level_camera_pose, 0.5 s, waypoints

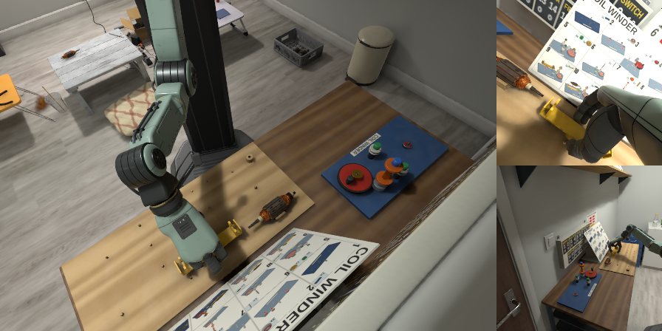R -126 634 180, 0 100 0, 60 0 -80, 42, tips 19 25 148, 31 86 151, 9 87 150, -13 48 79. Base. Camera 673, -4 84 54, 100 5 0
R469658295500600500560500420042t500500500i500500500m500500500r500500500 B500500500

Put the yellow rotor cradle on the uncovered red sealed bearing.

R469660295500600500560500420043
